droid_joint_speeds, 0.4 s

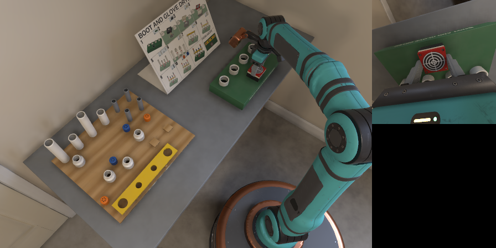R joints 29 4 106 0 69 -45, 602 -304 95, 1 -1 -100, -27 96 -1, 59. Base. Camera 156 432 989, 40 -30 -87, -60 -80 0

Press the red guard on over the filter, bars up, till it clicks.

[0.00, -0.01, -0.03, 0.00, 0.05, -0.03, 0.29, 0.000, 0.000, 0.000]
